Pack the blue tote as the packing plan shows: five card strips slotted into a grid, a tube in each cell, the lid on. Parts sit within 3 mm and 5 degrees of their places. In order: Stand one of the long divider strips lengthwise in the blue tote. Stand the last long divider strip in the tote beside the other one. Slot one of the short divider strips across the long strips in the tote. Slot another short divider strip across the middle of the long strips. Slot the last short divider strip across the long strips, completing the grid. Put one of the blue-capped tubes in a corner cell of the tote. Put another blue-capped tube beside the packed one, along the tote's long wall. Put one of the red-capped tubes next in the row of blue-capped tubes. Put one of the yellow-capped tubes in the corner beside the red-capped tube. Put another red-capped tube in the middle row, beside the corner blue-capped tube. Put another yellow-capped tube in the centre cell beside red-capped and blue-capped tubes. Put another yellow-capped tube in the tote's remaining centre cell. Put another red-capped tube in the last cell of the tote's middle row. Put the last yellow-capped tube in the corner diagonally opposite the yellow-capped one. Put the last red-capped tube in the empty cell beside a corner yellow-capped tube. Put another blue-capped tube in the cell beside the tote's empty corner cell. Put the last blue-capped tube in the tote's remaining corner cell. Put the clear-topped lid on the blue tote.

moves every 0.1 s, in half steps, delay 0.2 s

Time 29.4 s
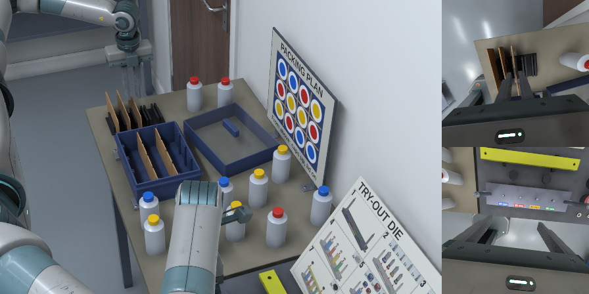C540 R496758441500600500531500405128e482685357 L439786651500600500594500535019e355703652

hold
L499496496
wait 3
L499516499
L499536499
L499548499
L499548499
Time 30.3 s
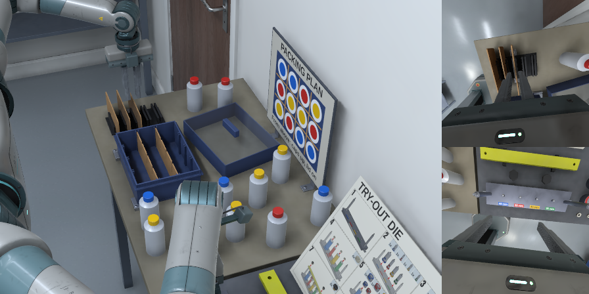C540 R496758441500600500531500405128e482685357 L439786650500600500594500535019e355703652

L499536499
hold
L499508499
hold
hold
